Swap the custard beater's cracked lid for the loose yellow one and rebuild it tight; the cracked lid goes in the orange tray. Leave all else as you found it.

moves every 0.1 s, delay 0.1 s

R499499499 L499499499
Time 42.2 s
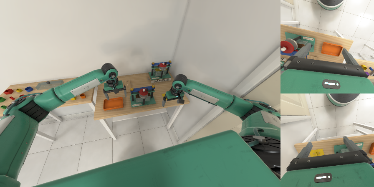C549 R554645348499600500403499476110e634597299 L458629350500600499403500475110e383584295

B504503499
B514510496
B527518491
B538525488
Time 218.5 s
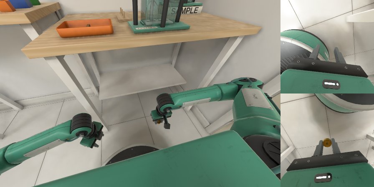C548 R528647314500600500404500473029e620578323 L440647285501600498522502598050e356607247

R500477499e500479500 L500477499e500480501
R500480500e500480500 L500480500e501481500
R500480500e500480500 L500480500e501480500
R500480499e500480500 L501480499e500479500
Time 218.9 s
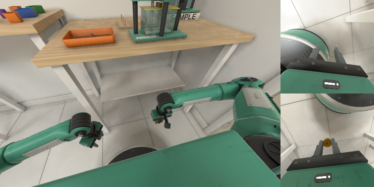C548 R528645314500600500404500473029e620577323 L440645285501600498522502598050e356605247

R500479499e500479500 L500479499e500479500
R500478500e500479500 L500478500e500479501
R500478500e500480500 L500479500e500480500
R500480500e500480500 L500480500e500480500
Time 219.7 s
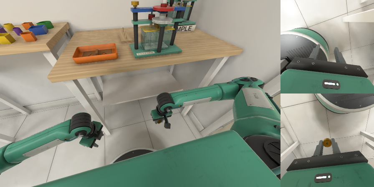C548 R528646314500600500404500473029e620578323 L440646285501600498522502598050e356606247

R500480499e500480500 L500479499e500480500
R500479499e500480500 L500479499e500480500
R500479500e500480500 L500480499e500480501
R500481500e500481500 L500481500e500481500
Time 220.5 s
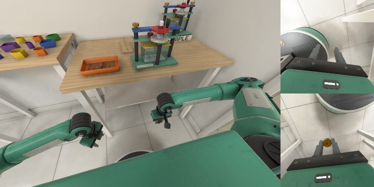C548 R528646314500600500404500473029e620578323 L440646285501600498522502598050e356606247

R500480500e500481500 L500480499e500480500
R500480499e500481500 L500480499e501480500
R500478499e500479500 L500478500e501480501
R500478499e500479500 L500479500e501480501
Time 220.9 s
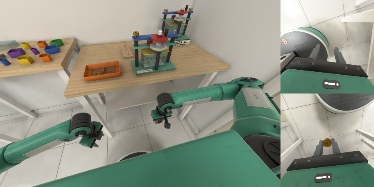C548 R528646314500600500404500473029e620577323 L440646285501600498522502598050e356605247

R500480500e500480500 L500480499e500480500
R500479500e500480500 L500479499e500480500
R500480499e500480500 L500480499e500480500
R500479499e500480500 L501479500e501480501
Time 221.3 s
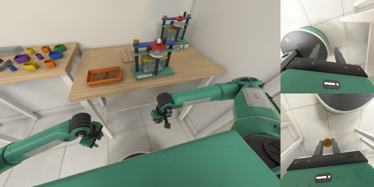C548 R528646314500600500404500473029e620578323 L440646285501600498522502598050e356606247

R500478499e500479500 L500478500e500479501
R500478500e500479500 L500478499e500479501
R500480499e500480500 L500480499e500480500
R500479499e500480500 L500480499e501480500
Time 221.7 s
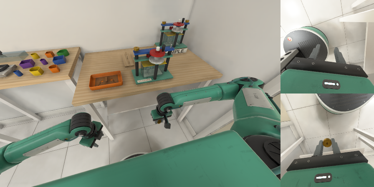C548 R528646314500600500404500473029e620578323 L440645285501600498522502598050e356606247

R500479499e500480500 L500480499e500480500
R500479500e500480500 L500479499e500480500
R500479500e500480500 L500479500e500480501
R500480499e500480500 L500480500e501480500
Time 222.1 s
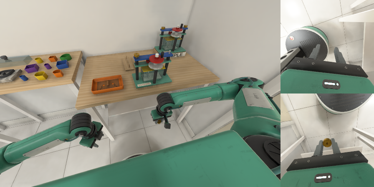C548 R528646314500600500404500473029e620577323 L440646285501600498522502598050e356605247

R500481499e500480500 L500481499e501480499
R500483499e500481500 L500483499e500480499
R500486499e500484500 L500486499e500483499
R500489499e500488500 L500489500e500488500
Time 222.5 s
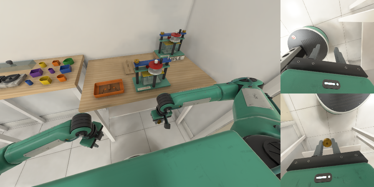C548 R528647314500600500404500473029e620578323 L440647285501600498522502598050e356607247

R500492500e500493500 L500493499e501493500
R500495500e500497500 L500496499e501496501
Re500499500
hold
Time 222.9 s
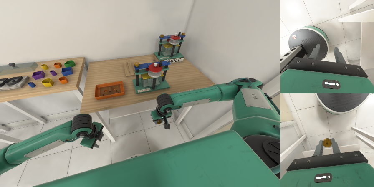C548 R528648314500600500404500473029e620579322 L440648285501600498522502598050e356607246

hold
hold
R500497499 L500497499
R500494499e500495500 L500494499e501497501
R500490499e500490500 L500490500e501492501
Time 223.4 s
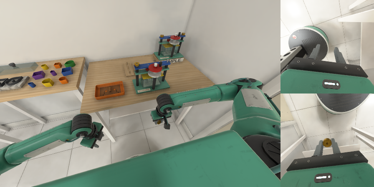C548 R528648314500600500404500473029e620579322 L440647285501600498522502598050e356607246

R500486499e500486500 L501486500e501487501
R500482499e500482500 L500483499e500482501
R500479499e500480500 L500479499e500480501
R500475499e500478500 L500475499e500479501
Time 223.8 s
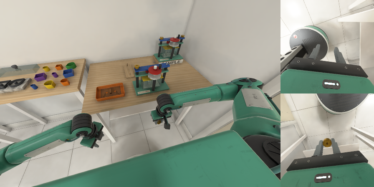C548 R528647314500600500404500473029e620579322 L440647285501600498522502598050e356607247

R500473499e501477500 L500473499e500478502
R500476500e500478500 L500476499e500479502
R500479499e500479500 L500479499e500480501
R500479499e500480500 L500479499e501480501
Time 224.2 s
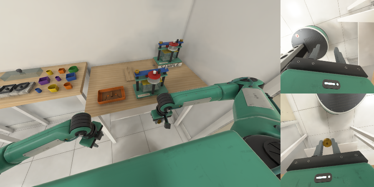C548 R528646314500600500404500473029e620578323 L440646285501600498522502598050e356606247

R500479499e500480500 L500480499e500480500
R500479499e500480500 L500479499e500480501
R500480499e500480500 L500480499e501480501
R500480499e500480500 L500480500e501480500
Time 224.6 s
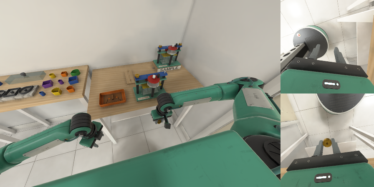C548 R528646314500600500404500473029e620578323 L440646285501600498522502598050e356606247

R500478499e500479500 L500479499e501479500
R500478499e500479500 L500478499e500479501
R500479499e500480500 L500479499e500480501
R500480499e500480500 L500480499e501481501
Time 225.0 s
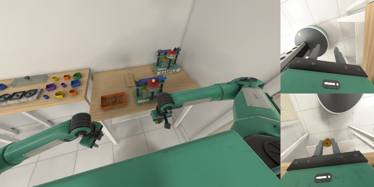C548 R528646314500600500404500473029e620578323 L440646285501600498522502598050e356606247

R500479500e500480500 L500480499e501481501
R500481499e500481500 L501481499e501481500
R500480499e500480500 L501479499e501479500
R500478499e500478500 L500478499e500478500
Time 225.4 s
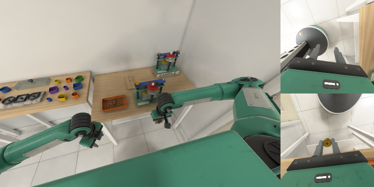C548 R528646314500600500404500473029e620578322 L440646285501600498522502598050e357606247

R500476499e500477500 L500477499e500478501
R500478499e500479500 L500478499e500479501
R500478499e500479500 L500478499e500479501
R500478499e500479500 L500479499e500479501
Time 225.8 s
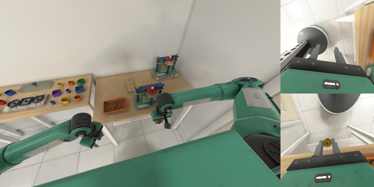C548 R528646314500600500404500473029e620578322 L440646285501600498522502598050e357606247

R500478499e500479500 L500479499e500479500
R500479499e500479500 L500479499e500479500
R500479499e500479500 L500479499e500479500
R500478499e500479500 L500478499e500479501
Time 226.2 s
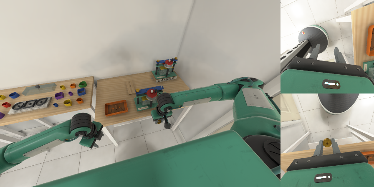C548 R528646314500600500404500473029e620577322 L440646284501600498522502598050e356605247

R500478499e500479500 L500479499e500479501
R500479499e500479500 L500479499e500480501
R500480499e500480500 L500480499e501481500
R500481499e500481500 L500481499e501481499
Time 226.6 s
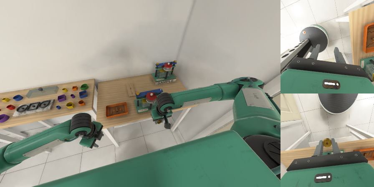C548 R528646314500600500404500473029e620577322 L440646284501600498522502598050e356605247

R500484499e500482499 L500485499e501480499
R500489499e500486500 L500489499e500485499
R500493499e500492500 L500493499e500492500
hold
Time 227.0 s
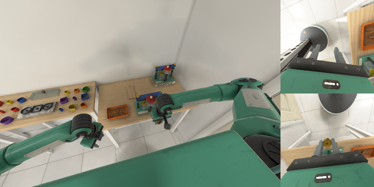C548 R528648314500600500404500473029e620579322 L440648285501600498522502598050e357607246

hold
hold
hold
R501496507 L505498507500498500500
R503494517 L512497517500496500500
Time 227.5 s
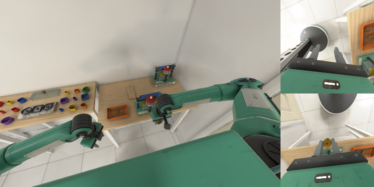C548 R528648314500600500404500473029e620579322 L440648284501600498522502598050e357607246

R506491531500499501500 L520496529500494501500
R508488540500498501500 L526495538500492501500
R510486547 L529494544501490500500
R510486548501498500500 L530494545501490500500
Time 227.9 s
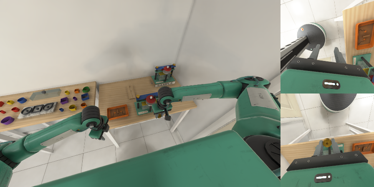C548 R530645323499600500404499472029e623575321 L446647294500600498515502599050e365611259

R509486549 L530494545501490500500
R509487549501498500500 L530494545500490500500
R509490550e495491506 L530494546500490500500
R509494550500498500500e492493508 L530494546501490500500
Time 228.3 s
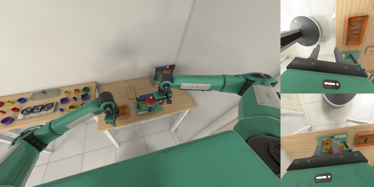C549 R533640344499600500405499470029e623571321 L458644313501600498500502600050e380614275

R509497551e488498510 L529494545501490501500
R508499550501498500500e486500511 L529494545501489500500
R508500547501498500500 L529494546501489500500
R507501543 L529494546502490500500
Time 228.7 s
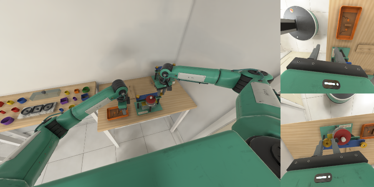C549 R538638369499600499406499467029e619569324 L473642335500600497483503599050e397612288

R505501533501499500500 L529494546502490500500
R503501521 L528494545501490500500
R501500509 L527494543501490500500
R500499502 L526494540502491500500
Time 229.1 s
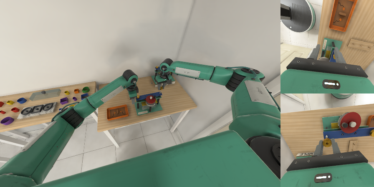C549 R540639383499600500406499465029e615570327 L485640355500600497469503595050e414606299

L519495531502493500500
L512496521501495500500
L504498510
L500499502
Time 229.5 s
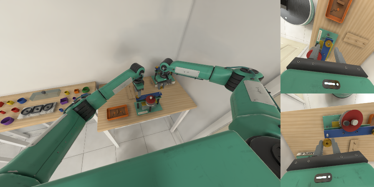C549 R540639384499600500406499465029e614570327 L494639368500600497459502591050e428599305

R499498498
hold
hold
hold
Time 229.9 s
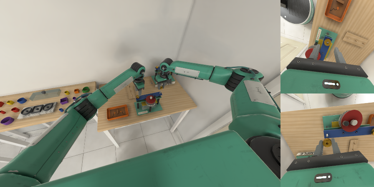C549 R540639384499600500406499465029e614570327 L495639369500600498458502591050e429599305

hold
hold
R498498497
hold
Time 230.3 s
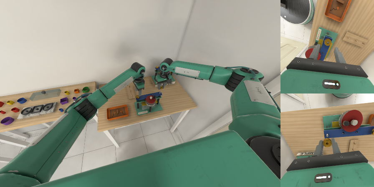C549 R540639384499600500406499465029e614570327 L495639369500600498458502591050e429599305

hold
hold
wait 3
R499505498500494500500 L498504498
R500511497500489500500 L497510498
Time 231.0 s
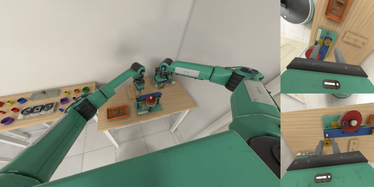C549 R540639384499600500406499465029e614570327 L495639369500600498458502591050e429599305

R500514496500490500500 L496514497
R500514497500493500500 L496516497
R499512498 L497515497
R499509498 L498514498
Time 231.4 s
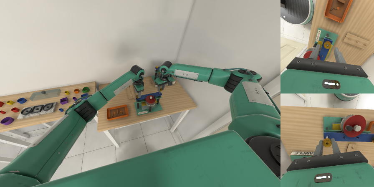C549 R540644383499600500411499454029e614572327 L494644369500600498458502591050e428601304

R499506498 L499512498
R500505498 L499510498
R500503499 L499505499
L499501499
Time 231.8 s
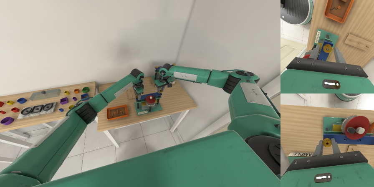C549 R540648383499600500412499452029e614573327 L494650369500600498458502591050e428603303

hold
hold
L499499499501500500460
L499499499500500500460
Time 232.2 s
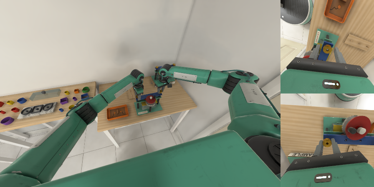C549 R540649383499600500412499453029e613574327 L493651369500600498458502591050e428604303

L499499498500500500460
L499499498500500500473
hold
R499498498
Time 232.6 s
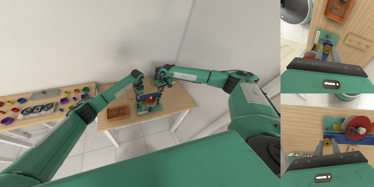C549 R540649383499600500412499452029e613574327 L493651369500600498458502591027e428604303

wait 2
R499501499
R499503499 L499499498500502500500
R499504498 L499499498500513500500
R500504498501502499500 L499500498500527500500
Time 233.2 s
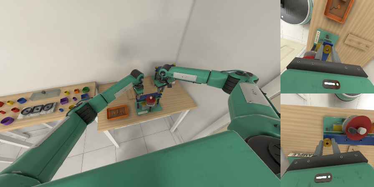C549 R540650383499600500412499453029e613574327 L493651369500600498459502591027e428604303

R500502498500513499500 L499500498500542500500
R499500499500527500500 L499500498500552500500
R499498498500542500500 L499499498500556500500
R499498498500552500500e498502501 L499499498500557500500
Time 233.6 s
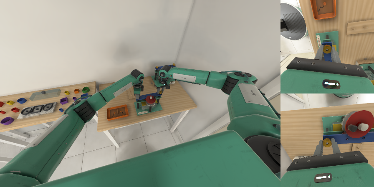C549 R540652383499600500405499470029e613575327 L493651369500600499514501599027e426600304

R499498498500556500500 L499499498500557500500
R498498498500557500500 L499499498500557499500
R498498499500557500500 L499499498499557499500
R498498499500557500500 L499499498499557500500
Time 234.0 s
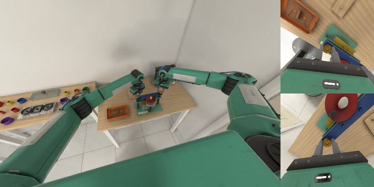C549 R540652383499600500412499547029e613576327 L493651369500600499582500557027e424595306

R498498499500557500500 L499499498500557500500
R498498499500557499500e496502502 L499499498500557499500e501494503
R498498499500557499500 L499499498500557500500
R498498499500557500500 L499499498500557500500
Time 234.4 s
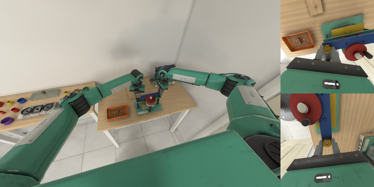C549 R540652383500600500475500597029e613578327 L493651369501600499597499477027e422591308

R498498499500557500500 L499499498499557500500
R499498499500557500500 L499499498499558500500
R499498500500557500500 L498499498500558499500
R499498500500558500500 L498499498500557499500
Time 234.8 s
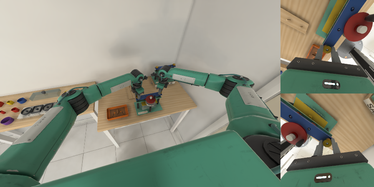C549 R540652383500600500555500584029e613580326 L494651369501600499548499412027e422587309

R499498500500558500500e497503501 L498499498499557500500
R499498500500557500500 L498499498500557500500e504497502
R499498500500557500500 L498499498500557500500
R499498500500557499500 L498499498500557500500
